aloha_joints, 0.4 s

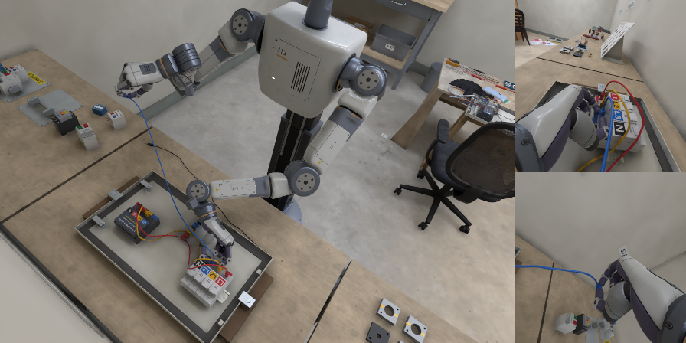R joints 22 34 -12 139 -12 -102 22, 504 -348 324, 36 -49 -79, 85 -19 50, 0, tips 18 36 106, 19 56 108, 7 45 62, -10 43 56, -22 42 51. L joints 43 -1 -57 57 -25 -106 166, 651 141 67, 72 30 -63, 35 -94 -5, 2, tips 21 -34 106, 18 -57 108, 7 -45 62, -10 -43 56, -22 -41 51. Torso joints 806. Base. Camera 938 361 942, -58 -29 -76, -58 80 14
[0.746, -0.018, -0.991, 0.998, -0.429, -1.858, 2.899, 0.02, 0.021, -0.034, 0.106, 0.018, -0.057, 0.108, 0.007, -0.045, 0.062, -0.010, -0.043, 0.056, -0.022, -0.041, 0.051, 0.380, 0.600, -0.215, 2.419, -0.211, -1.773, 0.377, 0.00, 0.018, 0.036, 0.106, 0.019, 0.056, 0.108, 0.007, 0.045, 0.062, -0.010, 0.043, 0.056, -0.022, 0.042, 0.051, 0.806, 0.000, 0.000, 0.000]

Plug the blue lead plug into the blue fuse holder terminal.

[0.766, 0.003, -0.975, 1.070, -0.432, -1.906, 2.844, 0.00, 0.019, -0.045, 0.102, 0.020, -0.048, 0.103, 0.006, -0.043, 0.069, -0.010, -0.040, 0.061, -0.021, -0.039, 0.056, 0.380, 0.601, -0.215, 2.419, -0.211, -1.773, 0.377, 0.00, 0.021, 0.059, 0.090, 0.024, 0.034, 0.091, 0.007, 0.045, 0.062, -0.010, 0.044, 0.056, -0.021, 0.042, 0.050, 0.806, 0.000, 0.000, 0.000]
